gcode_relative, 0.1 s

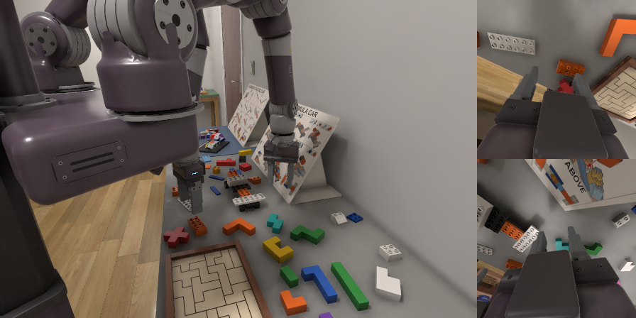R 465 -128 90, -1 1 -100, 45 -89 -1, 44. L 241 17 68, 0 1 -100, -23 -97 -1, 71. Base. Camera -133 -529 447, 67 64 -37, 68 -73 -3

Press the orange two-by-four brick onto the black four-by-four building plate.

T1 G91 G1 X-0.6 Y-24.0 Z0.0 A0.1 B0.0 C-4.8 S44.5
T2 G91 G1 X-1.5 Y-7.5 Z-7.6 A-0.3 B0.4 C-0.6 S70.6
